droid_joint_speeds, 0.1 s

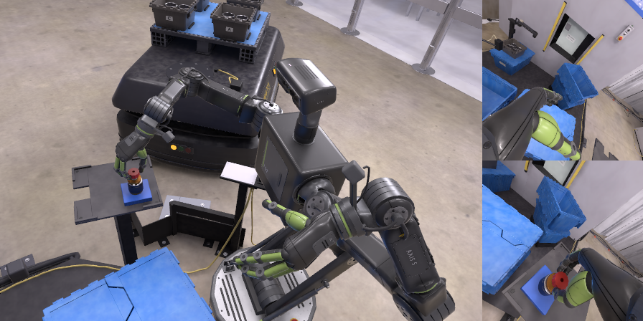R joints 100 45 -83 106 -105 75 -135, 517 -139 1031, -1 0 -100, 95 31 -1, 29, tips 15 24 124, 24 68 125, 7 69 126, -10 43 56, -22 42 51. L joints 36 102 27 105 109 -88 103, 337 380 1340, 57 -70 -43, -65 -70 28, 96, tips 15 12 123, 21 -106 124, 4 -106 125, -13 -107 122, -28 -104 102. Torso joints 367. Base. Camera 528 706 1840, -30 -68 -67, -94 32 10

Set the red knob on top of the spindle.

[-0.03, 0.01, -0.01, 0.02, -0.03, -0.03, 0.01, 0.86, 0.000, 0.000, 0.000, 0.000, 0.000, 0.000, 0.000, 0.000, 0.000, 0.000, 0.000, 0.000, 0.000, 0.000, 0.000, 0.00, 0.00, 0.00, 0.00, 0.00, 0.00, 0.00, 0.00, 0.000, 0.000, 0.000, 0.000, 0.000, 0.000, 0.000, 0.000, 0.000, 0.000, 0.000, 0.000, 0.000, 0.000, 0.000, 0.000, 0.000, 0.000, 0.00]
